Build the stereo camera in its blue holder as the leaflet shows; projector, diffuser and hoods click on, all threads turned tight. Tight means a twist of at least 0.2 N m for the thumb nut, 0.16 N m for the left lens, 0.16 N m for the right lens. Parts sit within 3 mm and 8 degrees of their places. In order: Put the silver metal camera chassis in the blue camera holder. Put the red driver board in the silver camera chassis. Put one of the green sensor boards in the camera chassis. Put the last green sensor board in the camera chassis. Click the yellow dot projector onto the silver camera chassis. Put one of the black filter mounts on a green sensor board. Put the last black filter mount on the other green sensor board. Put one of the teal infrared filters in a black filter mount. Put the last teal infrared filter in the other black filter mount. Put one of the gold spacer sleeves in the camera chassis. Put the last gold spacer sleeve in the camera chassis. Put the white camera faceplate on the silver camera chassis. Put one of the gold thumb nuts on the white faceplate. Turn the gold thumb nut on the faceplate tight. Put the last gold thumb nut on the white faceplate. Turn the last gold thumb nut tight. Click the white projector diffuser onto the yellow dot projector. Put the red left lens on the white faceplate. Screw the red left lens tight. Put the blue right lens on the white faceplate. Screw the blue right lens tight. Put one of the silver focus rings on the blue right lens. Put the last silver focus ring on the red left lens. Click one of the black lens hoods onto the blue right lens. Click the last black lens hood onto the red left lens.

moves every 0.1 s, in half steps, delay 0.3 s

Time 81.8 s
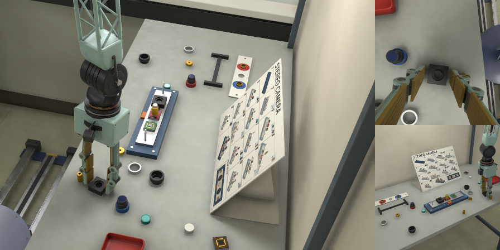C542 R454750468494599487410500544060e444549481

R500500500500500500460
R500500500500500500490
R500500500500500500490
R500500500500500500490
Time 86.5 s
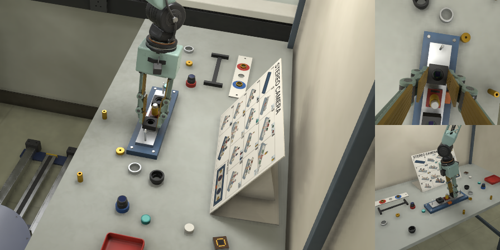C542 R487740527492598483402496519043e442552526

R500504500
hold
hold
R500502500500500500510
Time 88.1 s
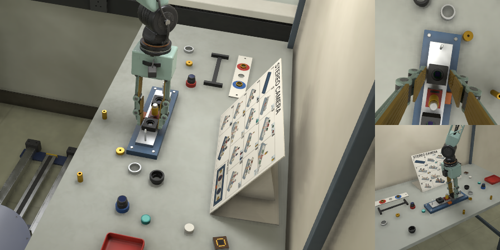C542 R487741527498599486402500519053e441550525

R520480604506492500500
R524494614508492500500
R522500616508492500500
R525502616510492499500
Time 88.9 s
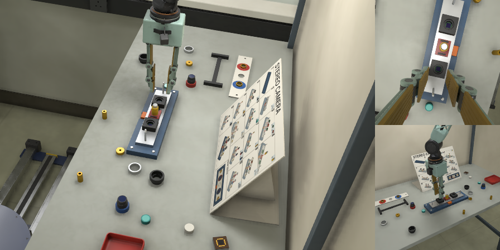C542 R494732560499600492400500510041e434549541

R514550569511494498500
R510548537509496498500
R502536514
R500518503
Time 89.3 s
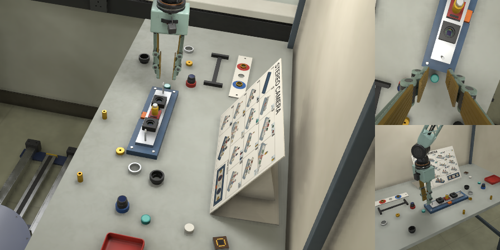C542 R498735583499600495400499503041e436557552

R500506500504500499500
hold
hold
R499510499
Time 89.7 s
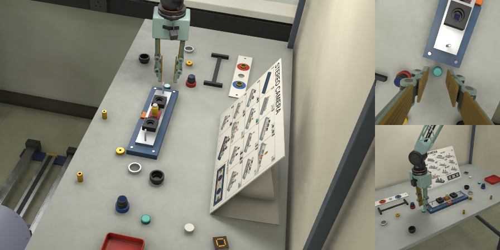C542 R499743588500600498400500502041e439562556

R499520499
R499532499
R499534501
R499528501
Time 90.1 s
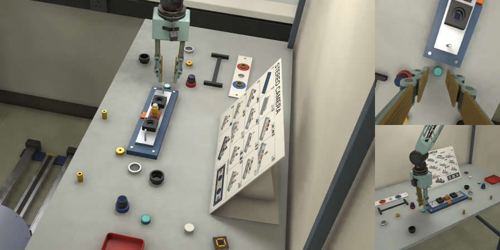C542 R499743588500600499400500501041e439562555

R500518500
hold
R500504500
hold
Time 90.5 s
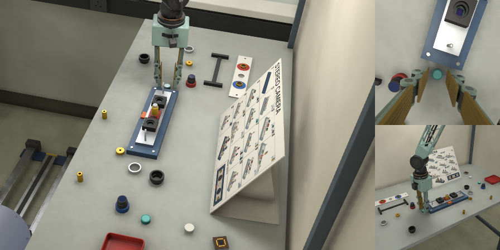C542 R499749588500600499400500501041e442567557

R500500500500500500460
R500500500500500500460
R500500500500500500460
R500500500500500500464
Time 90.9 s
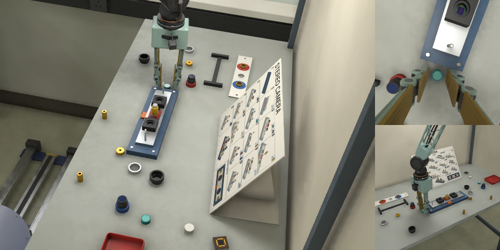C542 R498751588500600500400500501041e442567557

hold
hold
hold
hold
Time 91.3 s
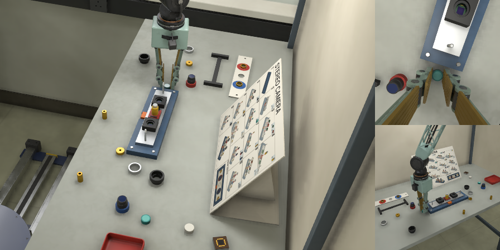C542 R498751587500600499400500501024e442567557

R500490500
R500476500
R499448496500500503500
R499426490501500507500
R495410474501500510500
R493412457500500511500
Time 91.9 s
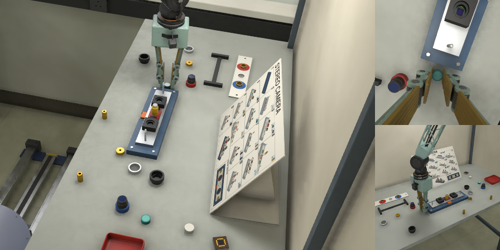C542 R499750587500600500400500501023e441566556

R490432430500500511500
R487456409500500511500
R486486396500500511500
R486506399498502513500
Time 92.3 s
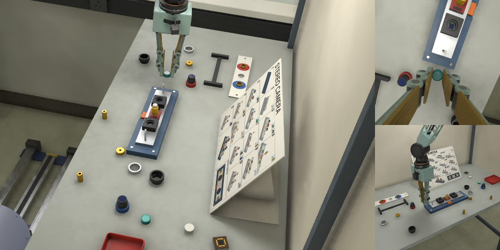C542 R498734584497600500400497501023e436555549

R489530417498502510500
R490542439497500508500
R494540464
R498530486497500503500
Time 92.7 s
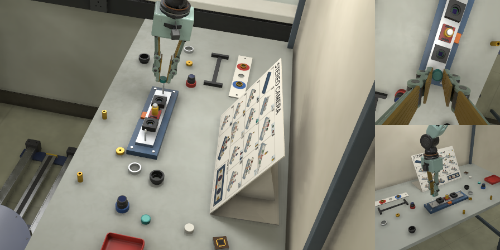C542 R495727566491600501400491501023e436550536

hold
R500506500
hold
hold
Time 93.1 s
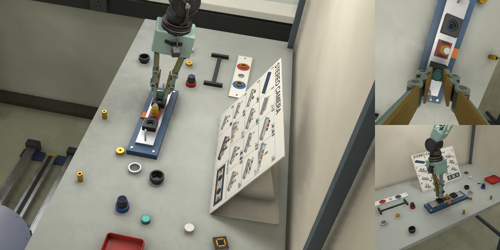C542 R494735555485599501401485502023e442554532

R497504500
R494510503
R496514501
R499512501
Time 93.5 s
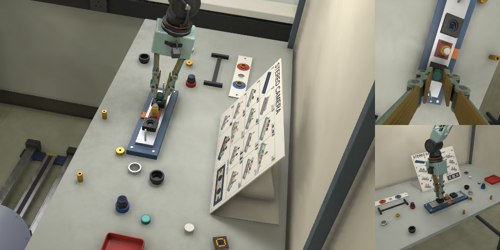C542 R494735555486599500401486502023e442555533

R500508500
R500506500
R503502500
R504500499
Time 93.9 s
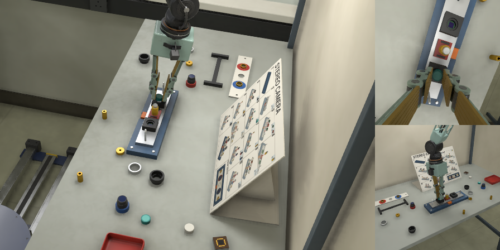C542 R493737555485599500401485502023e443556533

R506502500
R503502500499500499500
R500502500500500492500
R496502501499500484500
